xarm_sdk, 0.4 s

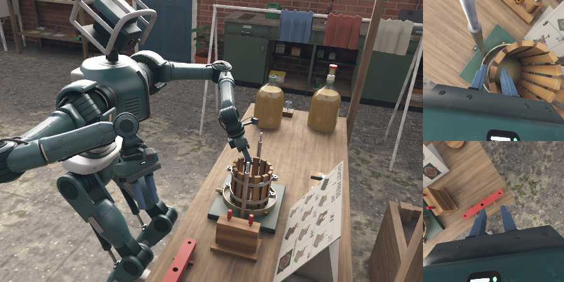R 364 -416 319, 35 -19 -92, -35 -94 6, 32. L 516 158 174, 39 18 -90, 43 -90 0, 32. Base. Camera 735 -1113 913, -25 85 -46, 95 31 5
right.set_servo_cartesian([363.9, -415.8, 318.6, 176.0, -23.3, -18.9])
right.set_gripper_position(245)
left.set_servo_cartesian([516.2, 157.5, 173.8, 179.8, -25.5, 25.7])
left.set_gripper_position(245)
base.move(0.0, 0.0, 0.0)

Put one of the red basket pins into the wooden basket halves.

right.set_servo_cartesian([383.8, -394.7, 308.6, 176.5, -22.7, -14.5])
right.set_gripper_position(276)
left.set_servo_cartesian([515.2, 159.7, 204.4, 179.8, -25.5, 25.7])
base.move(0.0, 0.1, 0.0)
